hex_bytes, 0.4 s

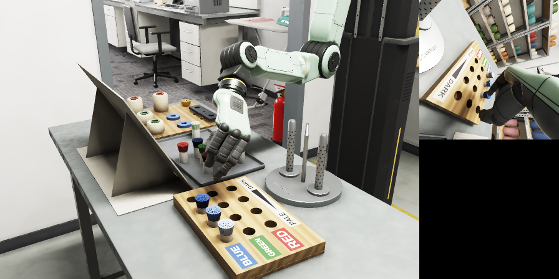R 1 403 788, -48 86 -16, 26 -3 -96, 26, tips 20 25 149, 20 88 150, 8 52 89, -13 48 80. Camera 504, -1 40 92, 100 2 0

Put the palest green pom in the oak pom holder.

85F35A77181A814846C5D800800800800800800800800800800800800
